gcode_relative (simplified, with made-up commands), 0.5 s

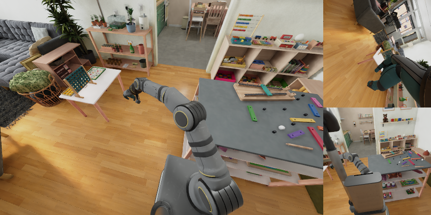R 437 510 116, 25 6 -97, -5 100 5, 19, tips 12 18 105, 12 61 106, 6 36 62. Base. Head 15 52. Camera 12 181 660, 59 16 -79, 26 -97 0

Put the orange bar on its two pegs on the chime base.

G91 G1 X-0.1 Y-0.4 Z0.3 A0.0 B0.0 C0.0 S19.1
M100 (base) -8.7 -90.0 -0.1
